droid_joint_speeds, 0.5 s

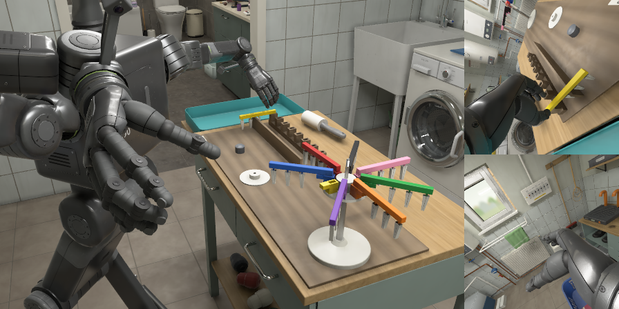R joints 5 125 17 137 -125 80 -10, 420 -375 508, 91 4 -42, 8 -99 8, 96, tips 15 -12 123, 21 106 124, 4 106 125, -13 107 122, -28 104 102. L joints 122 118 -114 39 120 -87 -135, 72 781 107, 31 27 -91, -67 74 -1, 28, tips 15 -25 125, 21 -68 126, 4 -68 125, -13 -69 122, -28 -71 110. Torso joints 379. Base. Camera 617 -690 724, -38 80 -47, 91 41 -3

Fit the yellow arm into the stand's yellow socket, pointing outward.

[0.00, 0.00, 0.00, 0.00, 0.00, 0.00, 0.00, 0.00, 0.000, 0.000, 0.000, 0.000, 0.000, 0.000, 0.000, 0.000, 0.000, 0.000, 0.000, 0.000, 0.000, 0.000, 0.000, 0.07, -0.02, -0.07, -0.07, -0.01, 0.00, -0.04, 0.70, 0.000, 0.000, 0.000, 0.000, 0.000, 0.000, 0.000, 0.000, 0.000, 0.000, 0.000, 0.000, 0.000, 0.000, 0.000, 0.000, 0.000, 0.000, 0.000]
